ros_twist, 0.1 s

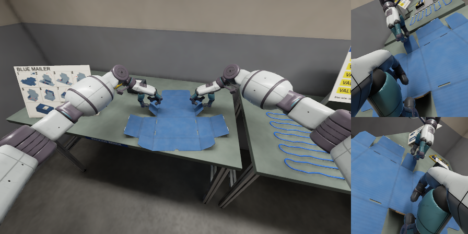R 835 -153 65, 2 13 -99, 16 98 13, 17, tips 24 32 131, 25 85 135, 8 54 93. L 834 141 65, 3 -13 -99, -19 97 -14, 18, tips 24 -31 133, 25 -85 135, 8 -54 93. Base. Camera 202 0 584, 72 0 -70, 0 -100 0

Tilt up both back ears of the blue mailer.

right_twist: {linear: {x: 0.000, y: -0.010, z: 0.010}, angular: {x: 0.00, y: 0.00, z: 0.00}}
right_gripper: {position: 0.017}
right_thumb: {thumb_x: 0.002, thumb_y: -0.005, thumb_z: 0.010}
right_index: {index_x: 0.000, index_y: 0.000, index_z: 0.000}
right_middle: {middle_x: 0.000, middle_y: 0.000, middle_z: 0.000}
left_twist: {linear: {x: 0.001, y: 0.007, z: 0.004}, angular: {x: -0.03, y: 0.00, z: -0.01}}
left_gripper: {position: 0.017}
left_thumb: {thumb_x: 0.000, thumb_y: 0.000, thumb_z: 0.000}
left_index: {index_x: 0.000, index_y: 0.000, index_z: 0.000}
left_middle: {middle_x: 0.000, middle_y: 0.000, middle_z: 0.000}
cmd_vel: {linear: {x: 0.000, y: 0.000}, angular: {z: 0.00}}
